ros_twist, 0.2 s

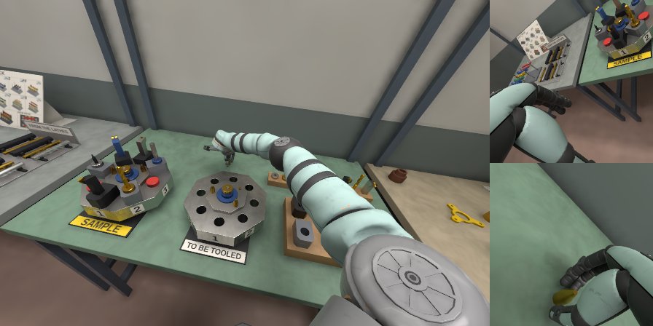R 690 -397 865, 0 -1 -100, 60 -80 0, 24, tips 12 21 104, 20 57 106, 5 58 105. L 270 330 1201, 0 0 -100, -100 0 0, 81, tips 13 10 103, 18 -89 104, 3 -90 105. Base. Head -36 31. Camera 141 -52 1367, 61 -50 -61, -58 -81 8

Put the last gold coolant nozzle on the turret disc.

right_twist: {linear: {x: 0.000, y: 0.000, z: 0.000}, angular: {x: 0.00, y: 0.00, z: 0.00}}
right_gripper: {position: 0.013}
right_thumb: {thumb_x: 0.000, thumb_y: 0.016, thumb_z: 0.000}
right_index: {index_x: 0.000, index_y: -0.020, index_z: 0.000}
right_middle: {middle_x: 0.000, middle_y: -0.013, middle_z: 0.000}
left_twist: {linear: {x: 0.000, y: 0.000, z: 0.000}, angular: {x: 0.00, y: 0.00, z: 0.00}}
left_gripper: {position: 0.081}
left_thumb: {thumb_x: 0.000, thumb_y: 0.000, thumb_z: 0.000}
left_index: {index_x: 0.000, index_y: 0.000, index_z: 0.000}
left_middle: {middle_x: 0.000, middle_y: 0.000, middle_z: 0.000}
cmd_vel: {linear: {x: 0.000, y: 0.000}, angular: {z: 0.00}}
head: {pan: 0.00, tilt: 0.00}
